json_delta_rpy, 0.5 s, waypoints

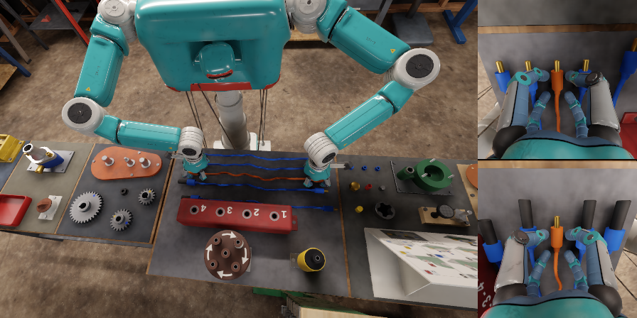R 368 -96 859, 2 -16 -99, -67 73 -13, 38, tips 0 -26 123, 25 0 123, 0 25 123, -25 0 123. L 391 340 860, 1 15 -99, 75 65 11, 38, tips 0 25 123, 26 0 123, 0 -26 123, -26 0 123. Base. Camera 708 143 1628, -45 -9 -89, -5 100 -8

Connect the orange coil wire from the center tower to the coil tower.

{"right": {"position": {"x": -0.2, "y": -0.7, "z": -4.3}, "rotation": {"roll": 0.0, "pitch": -0.2, "yaw": 0.0}, "grip": 0.11, "thumb": {"thumb_x": 0.0, "thumb_y": 9.0, "thumb_z": 0.2}, "index": {"index_x": -10.8, "index_y": 0.0, "index_z": -0.4}, "middle": {"middle_x": 0.0, "middle_y": -7.6, "middle_z": -0.1}, "ring": {"ring_x": 10.9, "ring_y": 0.0, "ring_z": -0.4}}, "left": {"position": {"x": -0.1, "y": -0.6, "z": -4.0}, "rotation": {"roll": 0.0, "pitch": -0.1, "yaw": 0.0}, "grip": 0.10, "thumb": {"thumb_x": 0.0, "thumb_y": -8.2, "thumb_z": 0.0}, "index": {"index_x": -9.2, "index_y": 0.0, "index_z": 0.1}, "middle": {"middle_x": 0.0, "middle_y": 8.3, "middle_z": 0.1}, "ring": {"ring_x": 9.0, "ring_y": 0.0, "ring_z": 0.1}}}
